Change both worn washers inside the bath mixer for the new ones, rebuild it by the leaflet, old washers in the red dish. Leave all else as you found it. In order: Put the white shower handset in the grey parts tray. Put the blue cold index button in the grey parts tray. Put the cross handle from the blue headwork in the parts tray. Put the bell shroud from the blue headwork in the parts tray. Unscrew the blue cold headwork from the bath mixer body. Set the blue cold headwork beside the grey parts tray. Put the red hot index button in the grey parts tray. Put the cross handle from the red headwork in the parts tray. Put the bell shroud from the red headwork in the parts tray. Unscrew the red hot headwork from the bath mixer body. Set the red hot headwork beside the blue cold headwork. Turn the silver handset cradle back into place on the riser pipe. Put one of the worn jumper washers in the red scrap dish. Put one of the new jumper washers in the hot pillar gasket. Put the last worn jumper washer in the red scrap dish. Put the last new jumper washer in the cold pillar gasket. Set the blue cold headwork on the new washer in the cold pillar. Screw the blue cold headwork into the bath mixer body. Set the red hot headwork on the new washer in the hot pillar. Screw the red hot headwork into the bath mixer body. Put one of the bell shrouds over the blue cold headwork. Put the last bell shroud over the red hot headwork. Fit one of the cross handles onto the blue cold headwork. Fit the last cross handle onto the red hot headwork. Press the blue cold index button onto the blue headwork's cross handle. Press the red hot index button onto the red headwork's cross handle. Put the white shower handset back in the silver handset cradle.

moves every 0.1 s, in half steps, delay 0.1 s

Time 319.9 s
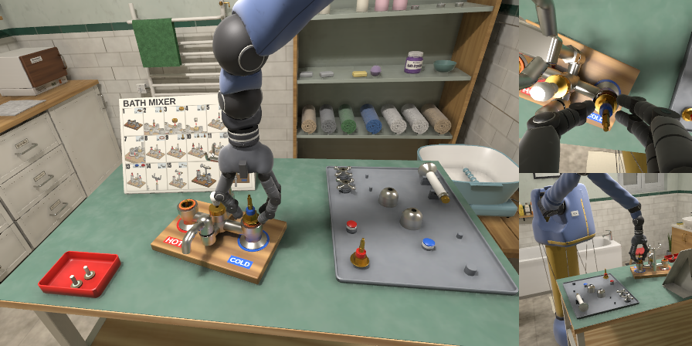C532 R485608381500600500600500503034t500471677i515528679m485528678e569449374

R499496497500400500500e473472476
R500498500500402500500
R498496499500422500500e496502499
R499496497500448500500e520526521
R501498498500474500500
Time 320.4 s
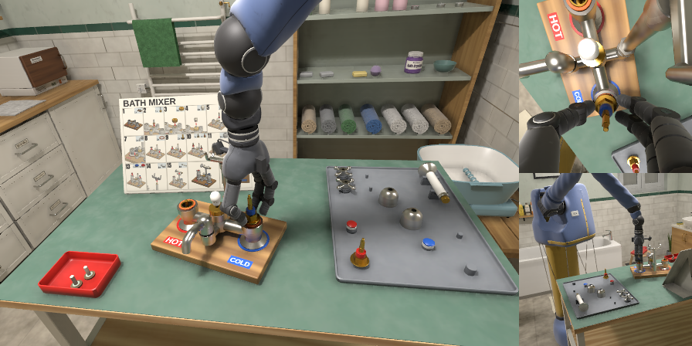C532 R484608381500600499560500580034t500471677i515528679m485528678e564443369

Re503514509
hold
hold
Rt500504500i500494500m500495500
Rt500512500i500487500m500487500
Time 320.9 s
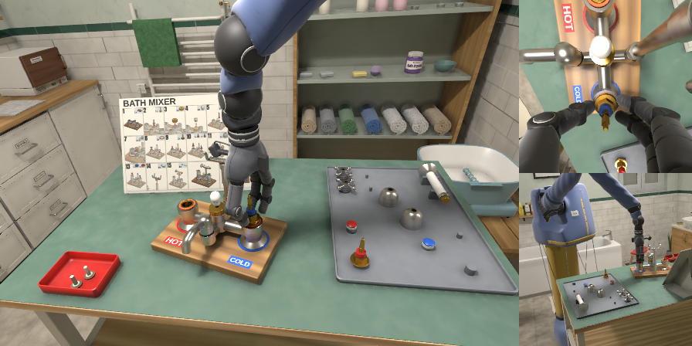C532 R485608381500600499551501586034t500471677i515528679m485528678e566445371

Rt500503500i500498500m500499500
Rt500505498i500495498m500496498
Rt500508496i500494497m500494497
Rt500514495i500489496m500489497
hold
hold
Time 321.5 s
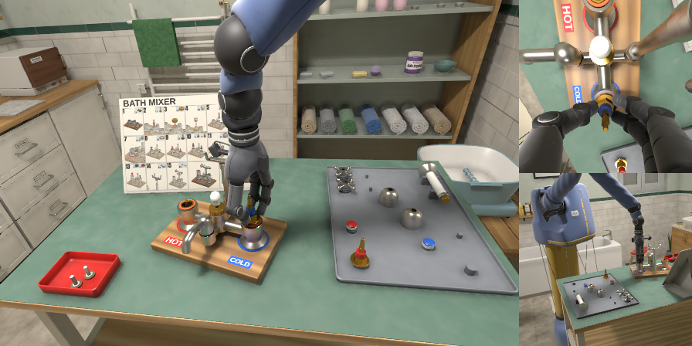C532 R485608381500600499551501586020t500478676i515520678m485520678e566445371

R499498497500502500500
R499498497500518500500e526536525
R499498497499540502500e547564545
R500498500499566502500
R499500497499586502500
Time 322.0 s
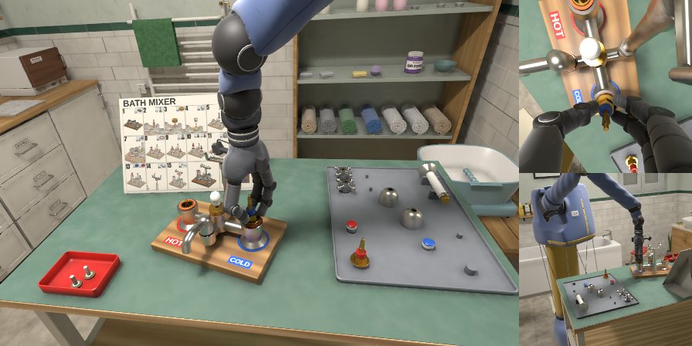C532 R485608381500600500568500573020t500478676i515520678m485520678e571451375

R498498496500596500500
R499500497499600502500
R499500497499598502500
R499500497499598502500e519538518
R499500497499598502500
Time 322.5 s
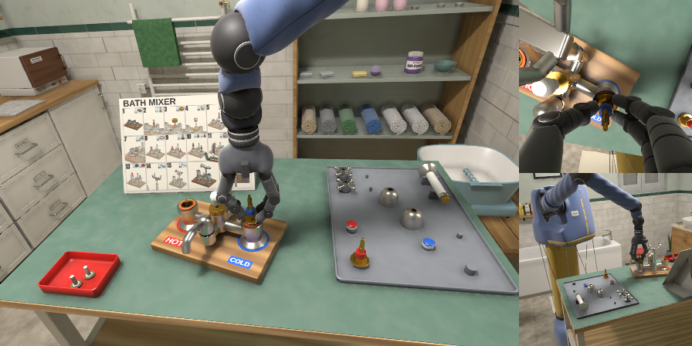C532 R485608381500600500600500492020t500478676i515520678m485520678e577462382

R499500497500598500500
R499500497500596500500e516538516
R498500496501596503500
R499500497501598503500e515536513
R499500497500598500500
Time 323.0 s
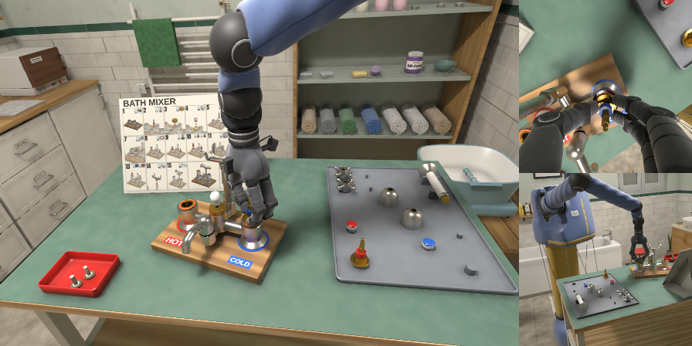C532 R485608381500600500553500415020t500478676i515520678m485520678e582471385

R498500496500598500500
R499500497502598501500e512534511
R499500497502598501500
R498500496500596500500
R499500497500596500500e507532507
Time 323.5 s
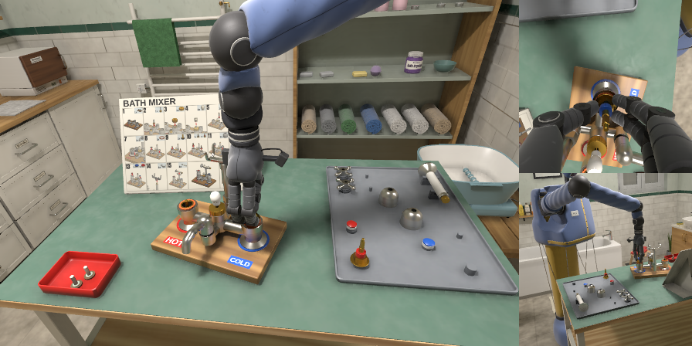C532 R485608381500600499464499407020t500478676i515520678m485520678e585479388

R499500497500598500500
R498500496501598498500e507528507
R498500496501598498500
R498500496501598498500e501528506
R499500497500598500500
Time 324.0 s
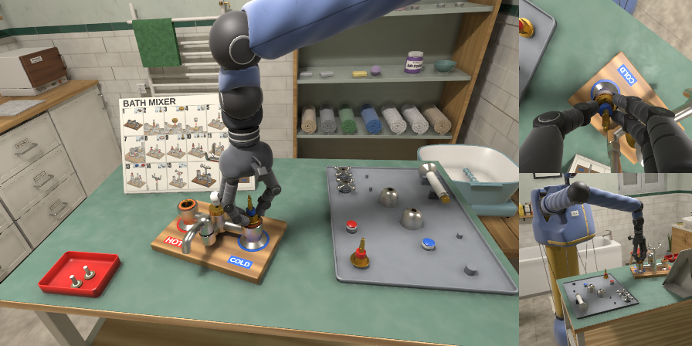C532 R485608381500600499404499473020t500478676i515520678m485520678e587487390

R499500497500596500500
R499500497501596498500e504526505
R499500497501598498500
R499500497498598499500e501522503
R499500497498584499500e496500499
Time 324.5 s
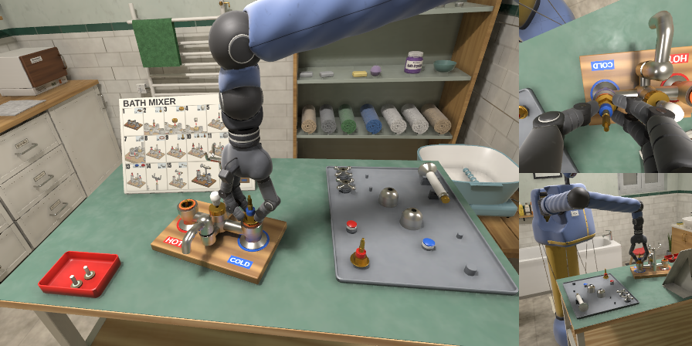C532 R484608381499600500420499560020t500478676i515520678m485520678e589494391

R499500497500562500500e489472495
R499500497500536500500e492466494
R499500497498514499500
hold
hold
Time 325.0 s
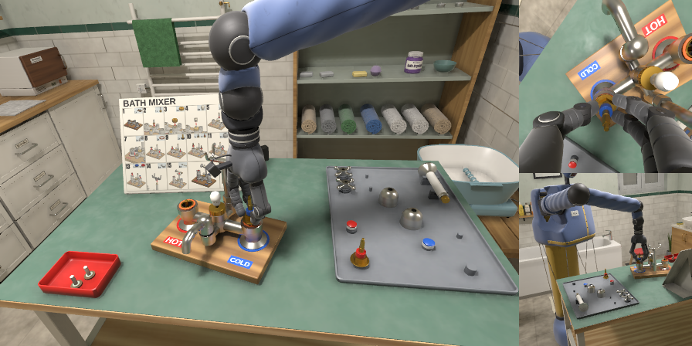C532 R484608381499600500451500587020t500478676i515520678m485521678e588489390

R499498497500500500500
hold
hold
hold
R499498497500502500500t500510496i500492497m500492497e494496498
R498500499498504499500t500504499i500497499m500497499e492486497
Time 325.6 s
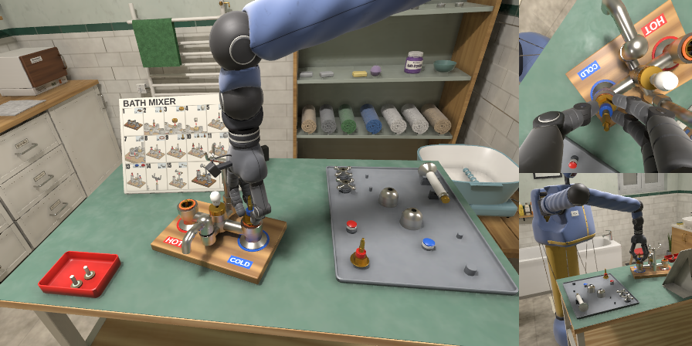C532 R484608381499600500451500587020t500478676i515520678m485520678e588489390

R498500499498500499500t500499500i500501500m500501500e489478495
R499498497500492500500t500498500i500502500m500502500e492480494
R499498497501474498500t500497500i500504500m500504500e495486497
R498498499500454500500t500496500i500505500m500505500
R498498499500430500500t500495500i500505500m500506500e493482495
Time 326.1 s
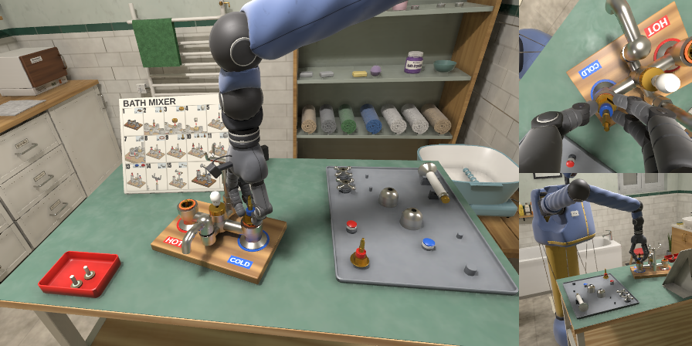C532 R485609381500600500444500583024t500476676i515522678m485522678e586483389

R499498497501412498500m500504500
R498496496501408498500i500502500
R499496497500412500500
R501498498500412500500
R499498497500408500500
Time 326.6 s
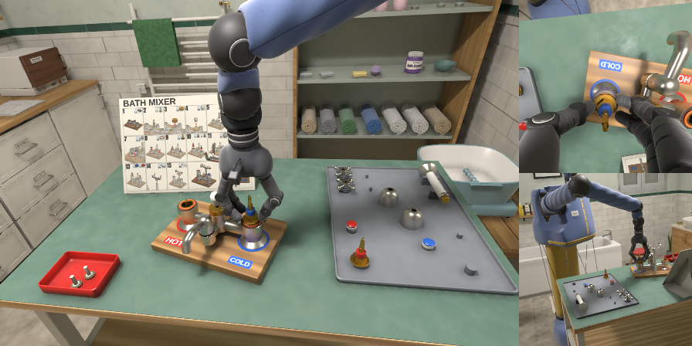C532 R485609381500600500402500521034t500471676i515527678m485528678e584478388

R498496496500406500500
R498496496500404500500e488476492
R498496496503402499500
R498496499503404499500
R500498500500404500500e488474489
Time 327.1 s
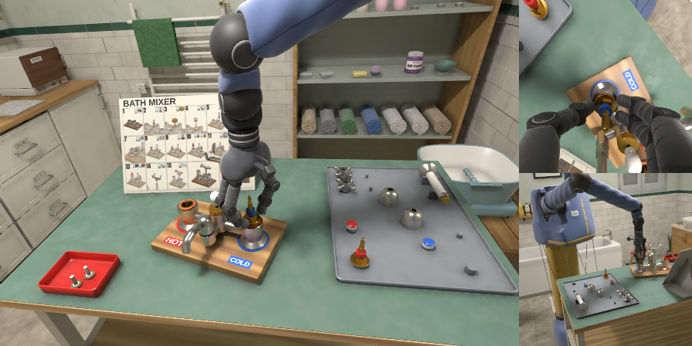C532 R484609381500600500423500436034t500471676i515527678m485528678e582471386

R499498497500404500500
R499496497500404500500e485470487
R499496497501404498500
R498496499503402499500
R498498496500402500500e483472486
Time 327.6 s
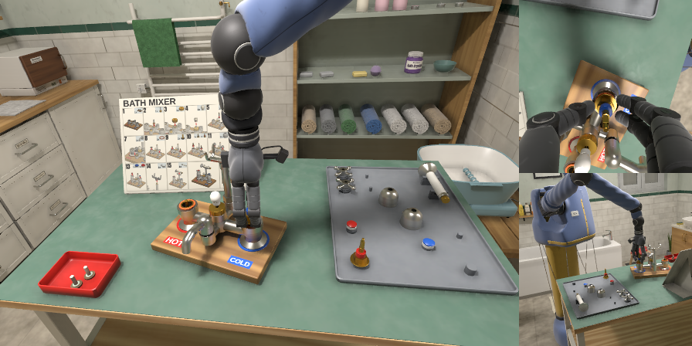C532 R485608381500600500503500400034t500471676i515527678m485528678e577462382

R499496497500404500500
R499496497502404501500e480470484
R499498497502402501500
R499496497500400500500
R499496497501398498500e473472479
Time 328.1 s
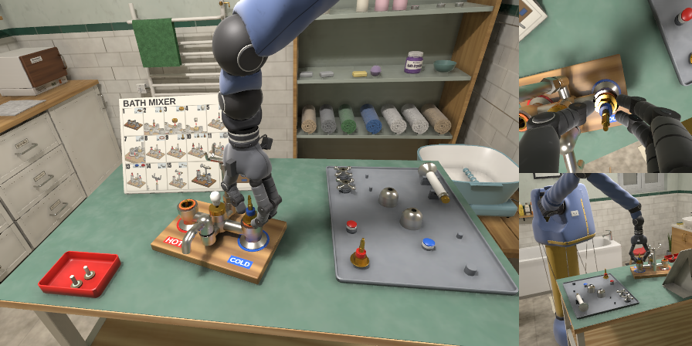C532 R484609381500600500582500443034t500471676i515527678m485528678e572453377

R498496499503398499500
R499498497500398500500e472472478
R499496497500398500500
R498496499500400500500
R497496498500400500500e467476474
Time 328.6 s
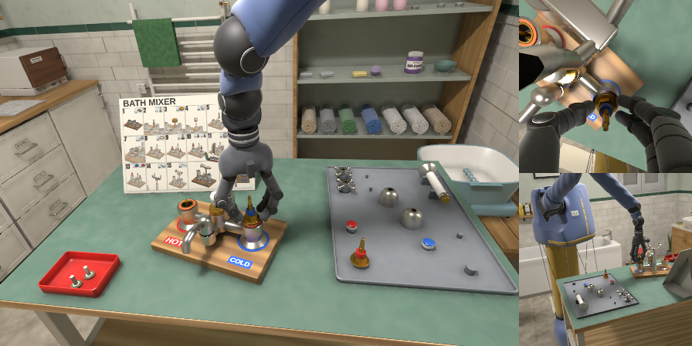C532 R485609381500600500593500536034t500471676i515527678m485528678e565444370

R499498497502416501500e484492489
R499498497502440501500e514518515
R501498498500466500500e520528524
hold
hold
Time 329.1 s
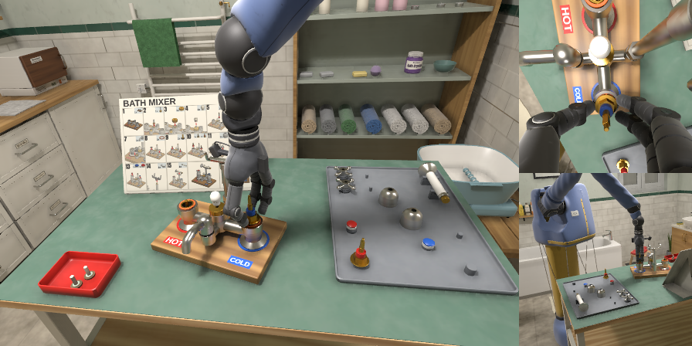C532 R484609381499600500553501585034t500471676i515527678m485528678e564443369

hold
hold
hold
R501498498
hold
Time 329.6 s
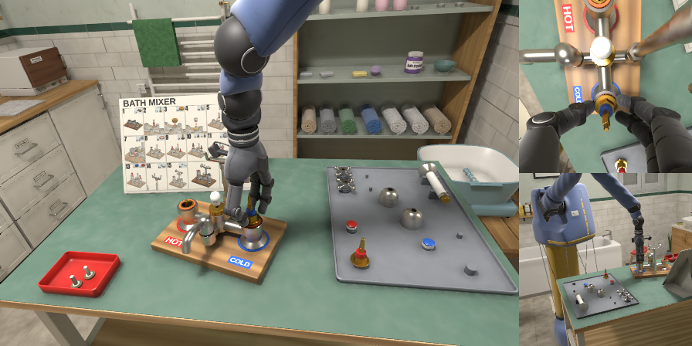C532 R484609381500600499551501586034t500471676i515527678m485528678e564443369

hold
R499498497t500501500i500499500m500498500
Rt500509500i500490500m500489500
Rt500511500i500488500m500488500
Rt500505500i500497500m500497500
Rt500502499i500500499m500499499
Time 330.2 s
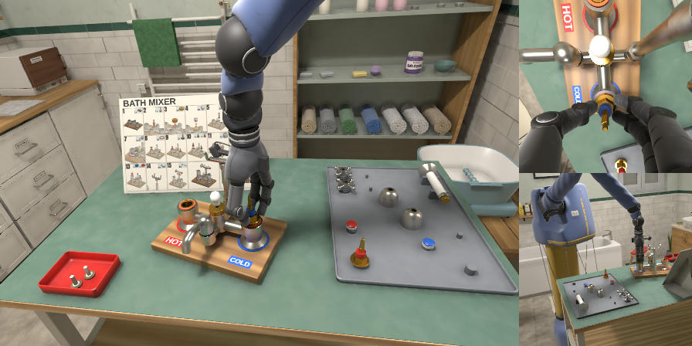C532 R485609381500600499551501586025t500476676i515523678m485522678e564443370

Rt500507496i500496497m500495497
Rt500512495i500492497m500491496
R499498497500512500500e516526519
R499498497500532500500t500510497i500493498m500492498e540552540
R501498498500558500500t500509497i500494498m500493498e544560542
R501498498500582500500i500493498m500492498
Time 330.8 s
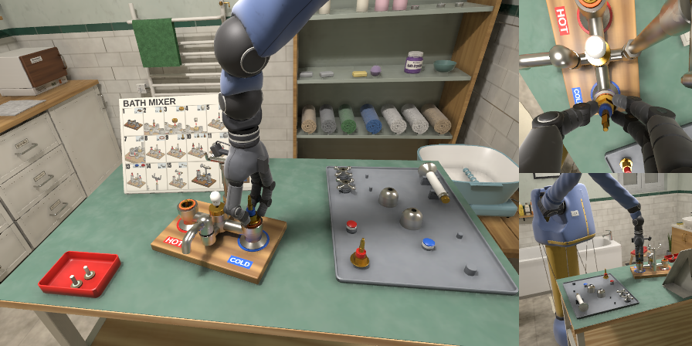C532 R485609381500600500560500580020t500478676i515520678m485520678e568448373

R501498498500594500500t500510496
R499498497499598502500t500512496i500493498m500492497e523540523
R499498497499598502500t500513495i500492497m500491496
R499498497500598500500
R501500498500598500500e519536518
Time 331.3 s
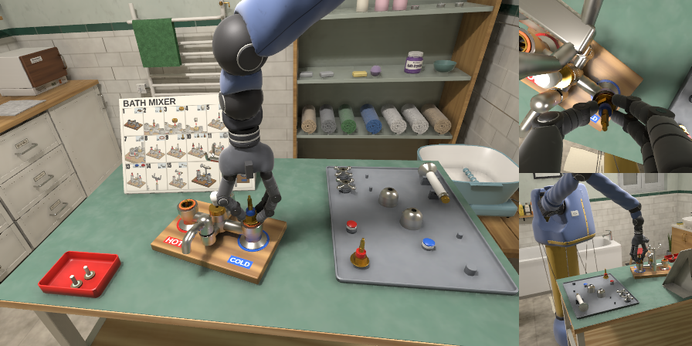C532 R485609381500600500600500507020t500477676i515520678m485520678e576459380

R501498498499598502500
R499498497499598502500
R501498498499598502500e519536515
R501498498500598500500
R499498497500598500500
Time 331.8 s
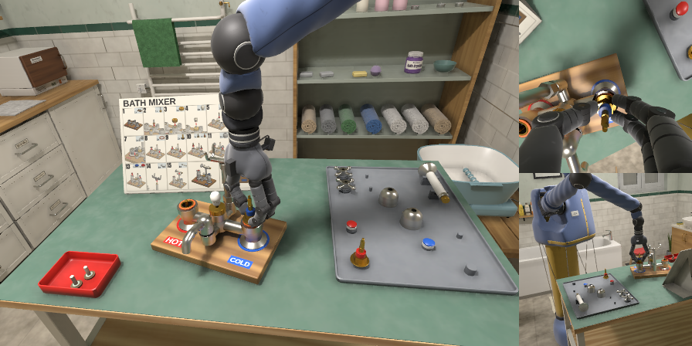C532 R485609381500600499565500424020t500477676i515520677m485520678e581468384

R501498498500596500500e514534512
R501498498500596500500
R501498498500598500500e512532511
R502498497502598501500
R501500496503598499500
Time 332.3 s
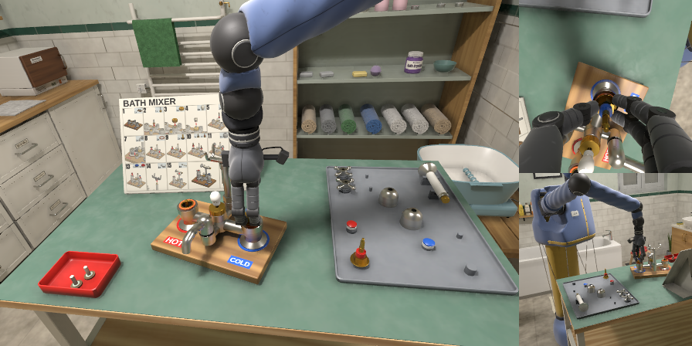C532 R485609381500600499479499402020t500478676i515521678m485521678e584476387

R499500497501598498500e504532508
R499498497500598500500
R499500497500596500500e507530507
R501500498501596498500
R499498497501598498500e501526506
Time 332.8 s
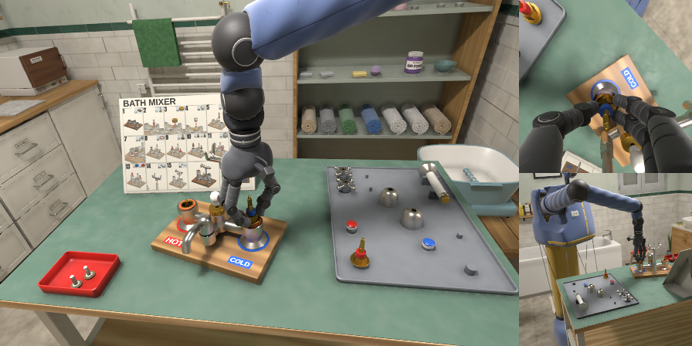C532 R485609381499600499409499459020t500479676i515521678m485521678e587485390

R499498497501598498500
R501500498498598499500e504528505
R501500498498598499500
R501500498501598498500
R501500498501588498500e499512502
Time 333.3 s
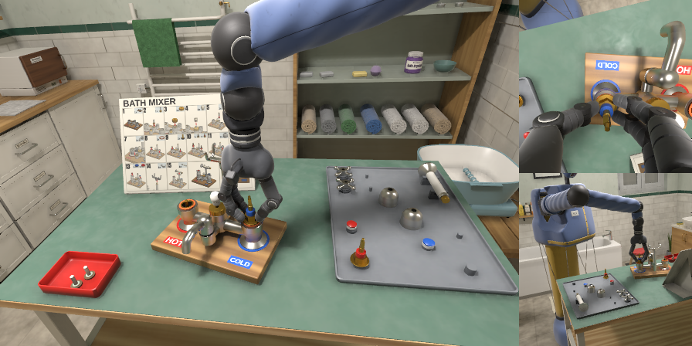C532 R485609381499600499412499548020t500479675i515521678m485521678e589492391

R500498500498568499500e489474495
R500498500498544499500e486460493
R501498498501520498500
R501498498501506498500
hold
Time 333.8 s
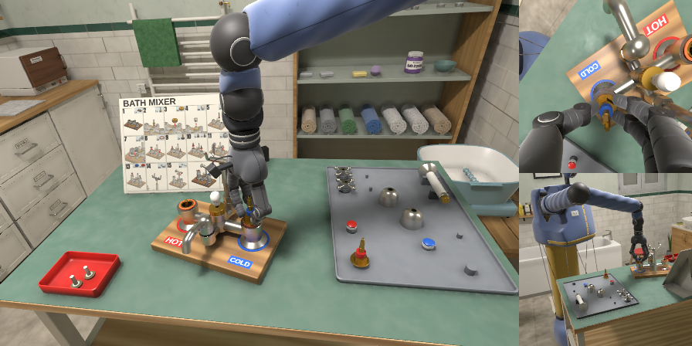C532 R485609381499600500450500587020t500479675i515521678m485521678e588488390

hold
R499498497500500500500
hold
hold
hold
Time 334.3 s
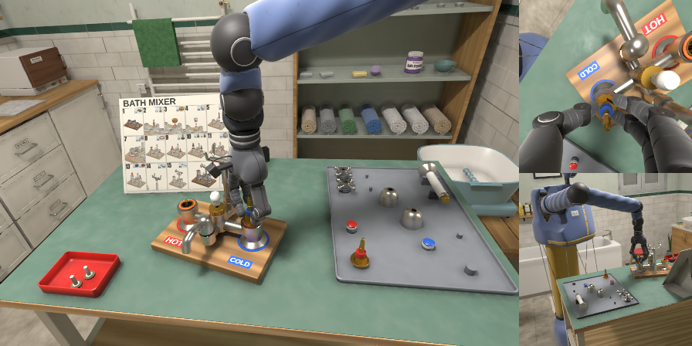C532 R485609381499600500452499588020t500479675i515521678m485521678e588488390

R499498497500500500500
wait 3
Rt500509497i500492498m500491498
R501498498499500497500t500503499i500497499m500497499
R502498501499498497500t500499500i500501500m500501500
R500498500498492499500t500498500i500502500m500502500
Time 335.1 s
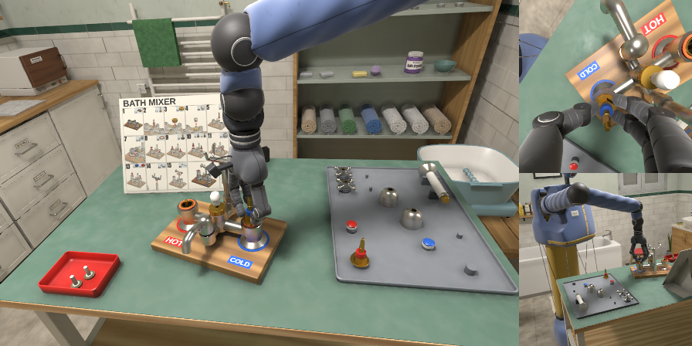C532 R485609381499600500452499588020t500479676i515521678m485521678e588488390

R501498498500474500500t500497500i500504500m500504500
R499498497500452500500t500497500i500505500m500505500
R498498496501428498500t500497500e491482496
R498498496501412498500m500503500
R498496496500404500500t500498500e490474493
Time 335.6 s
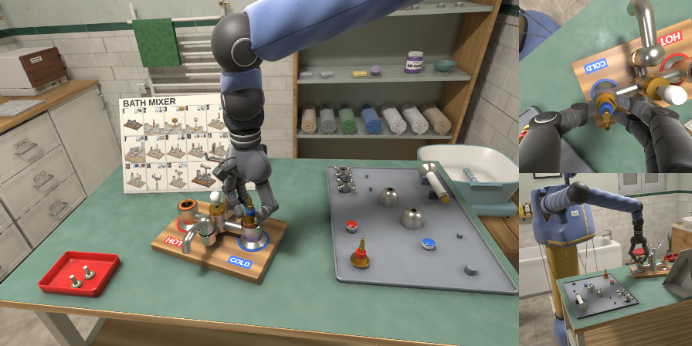C532 R485609381500600500425500566029t500474676i515526678m485525678e587486390

R498496499500404500500i500501500
R498496499500404500500t500498501
R499498497500402500500e490476493
R499496497503402499500
R499496497503404499500e487472491
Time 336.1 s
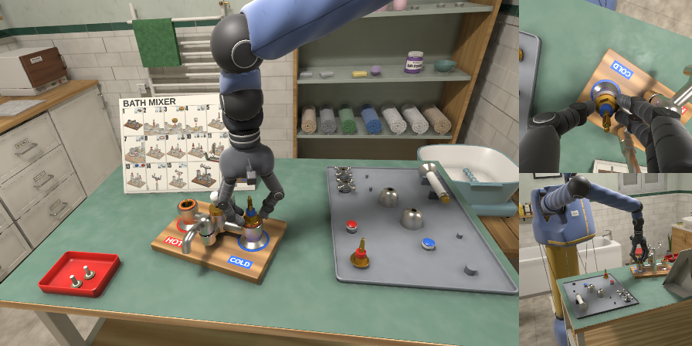C532 R485609381500600499400500490033t500472676i515527678m485527678e585478388

R499496497500404500500
R497496498500404500500e487474491
R499498497500404500500
R499496497501404498500e485472490
R499498497501402498500
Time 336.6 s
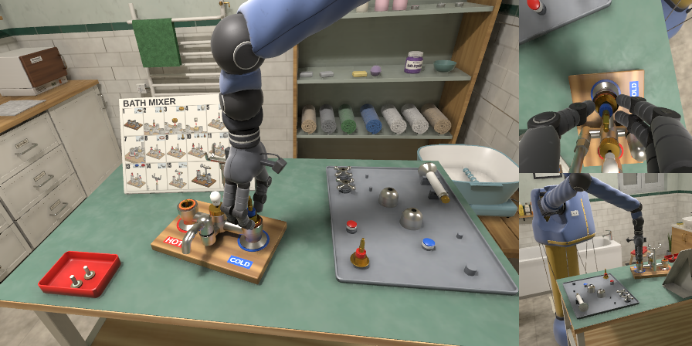C532 R485609381500600499456499410034t500471677i515527678m485527678e581470385

R498496499502402501500e483470486
R499498497500404500500
R499496497500404500500
R498496496500404500500e481470485
R498496499502402501500
